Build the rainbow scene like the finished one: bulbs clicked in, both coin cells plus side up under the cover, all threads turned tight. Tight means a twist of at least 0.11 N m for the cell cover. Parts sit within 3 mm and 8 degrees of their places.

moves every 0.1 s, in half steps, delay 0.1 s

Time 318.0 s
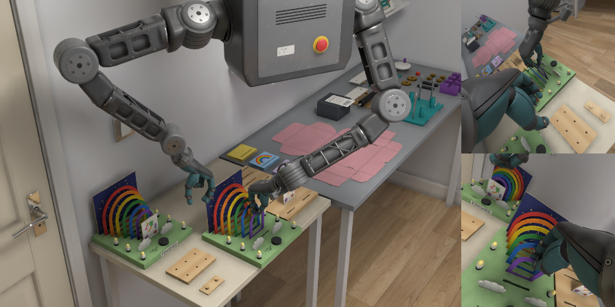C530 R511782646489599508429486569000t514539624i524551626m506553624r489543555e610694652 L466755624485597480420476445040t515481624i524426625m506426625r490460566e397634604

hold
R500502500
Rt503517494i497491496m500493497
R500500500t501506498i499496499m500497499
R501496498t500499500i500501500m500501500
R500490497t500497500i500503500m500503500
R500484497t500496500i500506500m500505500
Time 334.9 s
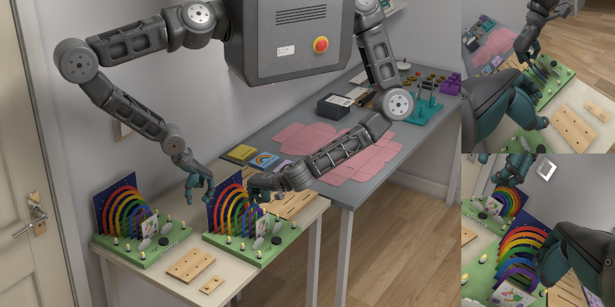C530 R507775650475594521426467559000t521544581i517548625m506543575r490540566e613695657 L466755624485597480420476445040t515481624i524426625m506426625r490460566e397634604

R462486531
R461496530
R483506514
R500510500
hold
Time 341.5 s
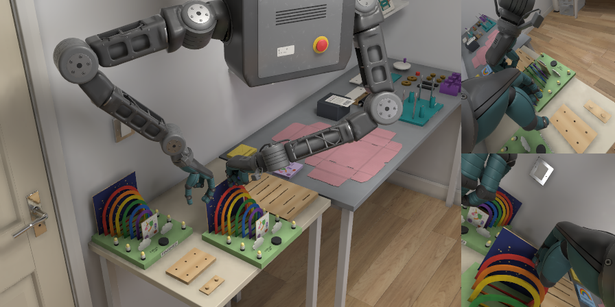C530 R491767663475594521426467559000t521544581i517548625m506543575r490540566e606697656 L466755624485597480420476445040t515481624i524426625m506426625r490460566e397634604

R500476500
R499480502
hold
R500498500
hold
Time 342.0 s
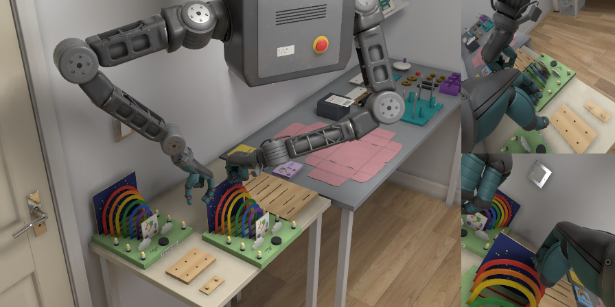C530 R491763663475594521426467559000t521544581i517548625m506543575r490540566e607697655 L466755624485597480420476445040t515481624i524426625m506426625r490460566e397634604

R497500503
R476498519
R456496536
R461500530
R487508512
R501510498
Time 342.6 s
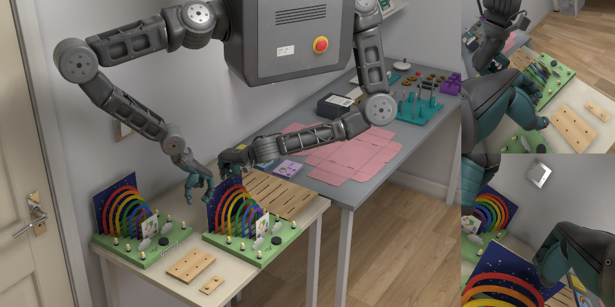C530 R484763668475594521426467559000t521544581i517548625m506543575r490540566e602698656 L466755624485597480420476445040t515481624i524426625m506426625r490460566e397634604

R500506500
R501502498
R505502497
R507502495
R507502495
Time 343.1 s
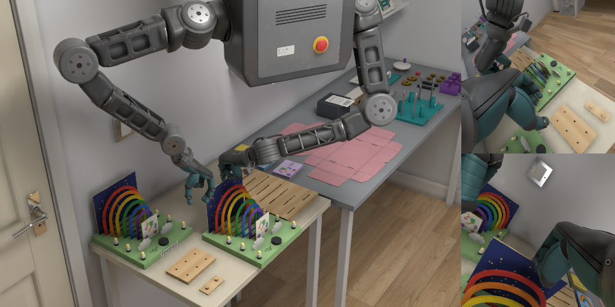C530 R485764668475594521426467559000t521544581i517548625m506543575r490540566e602698656 L466755624485597480420476445040t515481624i524426625m506426625r490460566e397634604

R507500495
R507500495
hold
R501502498
R500500500
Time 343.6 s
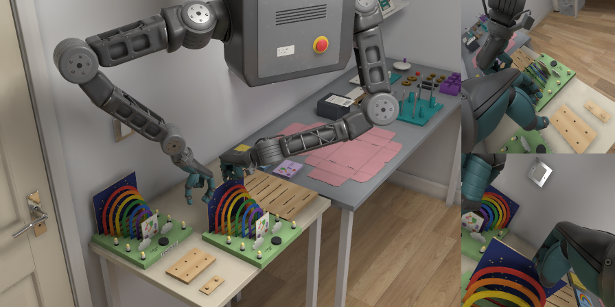C530 R486764667475594521426467559000t521544581i517548625m506543575r490540566e603698656 L466755624485597480420476445040t515481624i524426625m506426625r490460566e397634604

hold
R500498500
R500496500
R500488500
R503480497
R519476485
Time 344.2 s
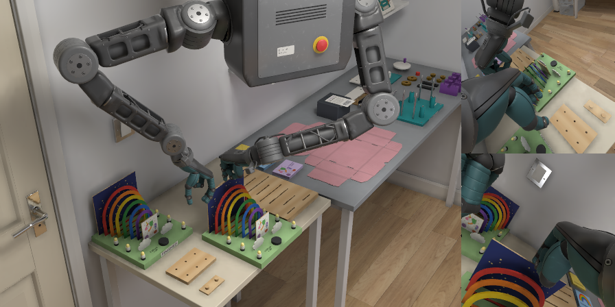C530 R487762666475594521426467559000t521544581i517548625m506543575r490540566e604698656 L466755624485597480420476445040t515481624i524426625m506426625r490460566e397634604

R538480469
R560488452
R572496441e555478498
R570500444e550480501
R552500458
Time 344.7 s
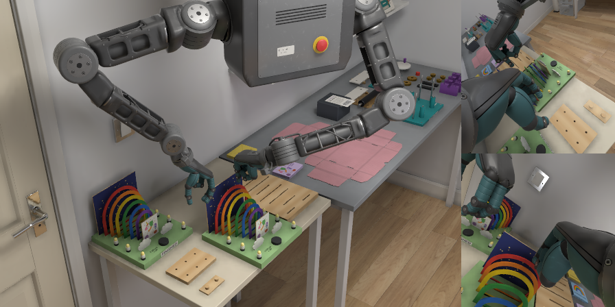C530 R500759656475594521426467558000t521544581i517548625m506543575r490540566e613694654 L466755624485597480420476445040t515481624i524426625m506426625r490460566e397634604

R528500477
R511500491
hold
hold
R487522512
